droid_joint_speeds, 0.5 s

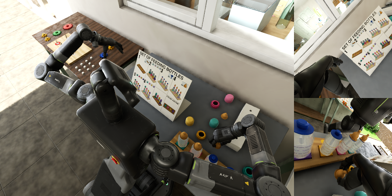R joints 84 72 -97 100 121 -86 -108, 333 -334 68, 0 0 -100, -66 75 0, 23, tips 15 28 124, 24 65 125, 6 66 125, -10 42 58, -21 41 52. L joints 100 103 -70 118 104 -77 -2, 330 433 293, 0 -1 -100, -94 34 0, 96, tips 15 12 123, 21 -106 124, 4 -106 125, -13 -107 122, -28 -104 102. Torso joints 275. Base. Camera -105 -338 974, 38 45 -81, 67 -74 -10

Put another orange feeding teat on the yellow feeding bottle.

[0.46, 0.40, 0.16, 0.53, 0.26, -0.54, 0.23, 0.80, 0.001, -0.005, 0.000, 0.001, 0.002, 0.001, 0.000, 0.004, 0.002, 0.000, -0.003, 0.006, 0.000, -0.001, 0.005, 0.01, 0.00, 0.01, 0.00, 0.01, -0.02, 0.00, 0.00, 0.000, 0.000, 0.000, 0.000, 0.000, 0.000, 0.000, 0.000, 0.000, 0.000, 0.000, 0.000, 0.000, 0.000, 0.000, -0.004, 0.000, 0.000, 0.000]
